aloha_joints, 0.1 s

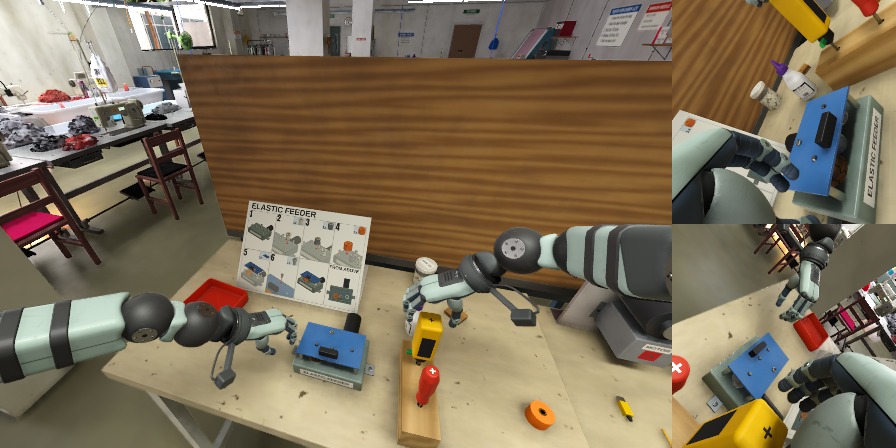R joints 142 -2 -13 93 -61 -34 -54, 488 -108 237, 0 0 -100, 5 100 0, 65, tips 13 0 105, 18 78 105, 3 78 105, -10 79 102. L joints 128 68 41 128 25 5 -82, 445 188 136, 11 -12 -99, -69 70 -17, 30, tips 13 -18 104, 20 -61 105, 5 -61 105, -8 -34 56. Torso joints 782. Base. Camera 141 17 673, 81 14 -56, 17 -99 0
[2.226, 1.188, 0.715, 2.234, 0.437, 0.084, -1.434, 0.38, 0.013, -0.018, 0.104, 0.020, -0.061, 0.105, 0.005, -0.061, 0.105, -0.008, -0.034, 0.056, 2.475, -0.032, -0.227, 1.632, -1.061, -0.600, -0.939, 0.81, 0.013, 0.000, 0.105, 0.018, 0.078, 0.105, 0.003, 0.078, 0.105, -0.010, 0.079, 0.102, 0.782, 0.000, 0.000, 0.000]

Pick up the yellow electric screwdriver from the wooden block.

[2.226, 1.189, 0.715, 2.234, 0.437, 0.084, -1.434, 0.38, 0.012, -0.018, 0.104, 0.020, -0.060, 0.106, 0.005, -0.061, 0.105, -0.008, -0.035, 0.056, 2.420, -0.043, -0.235, 1.652, -1.046, -0.544, -0.997, 0.81, 0.013, 0.000, 0.105, 0.018, 0.078, 0.106, 0.003, 0.078, 0.105, -0.010, 0.078, 0.102, 0.783, 0.000, 0.000, 0.000]
